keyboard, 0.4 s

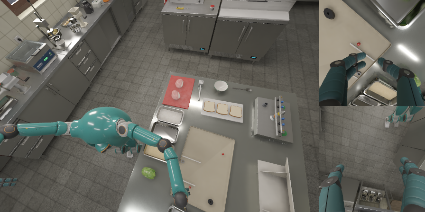R -1055 813 -39, 0 100 0, 100 0 0, 126, tips 0 -75 146, 12 74 147, -12 74 147. L 22 1085 -106, 4 100 4, -97 5 -23, 27, tips 0 23 145, 12 -22 147, -12 -22 147. Base. Camera 1257, -10 88 46, 99 12 0

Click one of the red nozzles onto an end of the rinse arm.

L> d39 f49 w10 k1 e15
